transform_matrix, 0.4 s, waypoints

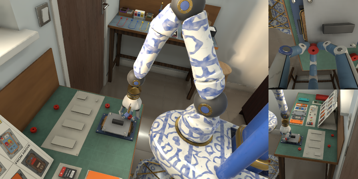R 352 -27 45, 0 -1 -100, 91 -40 0, 20, tips 0 -18 147, 16 9 146, -15 9 146. Base. Camera 213 526 737, 18 -72 -66, -93 -35 13
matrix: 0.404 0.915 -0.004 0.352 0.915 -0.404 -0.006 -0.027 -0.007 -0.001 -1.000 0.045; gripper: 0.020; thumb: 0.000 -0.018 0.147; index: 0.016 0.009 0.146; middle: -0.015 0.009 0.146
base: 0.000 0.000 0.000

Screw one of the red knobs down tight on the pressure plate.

matrix: 0.787 0.617 0.003 0.352 0.617 -0.787 -0.010 -0.027 -0.004 0.010 -1.000 0.046; gripper: 0.005; thumb: 0.000 -0.001 0.138; index: -0.002 -0.001 0.136; middle: 0.003 -0.003 0.135
